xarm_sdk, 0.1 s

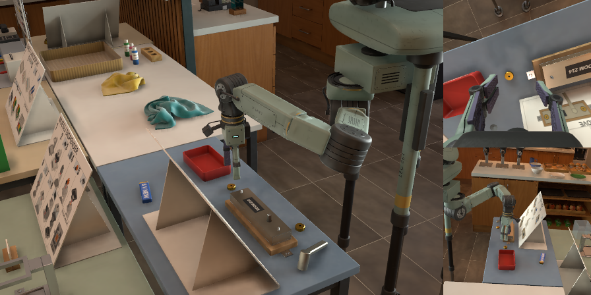R 577 -15 887, 0 0 -100, 15 99 0, 73. Base. Camera 951 1172 1621, -24 -85 -47, -95 29 -4
arm.set_servo_cartesian([577.3, -15.3, 887.3, 180.0, 0.2, 171.4])
arm.set_gripper_position(514)
base.move(0.0, 0.0, 0.0)

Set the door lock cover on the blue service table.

arm.set_servo_cartesian([574.6, 38.6, 895.5, 180.0, 0.0, 149.3])
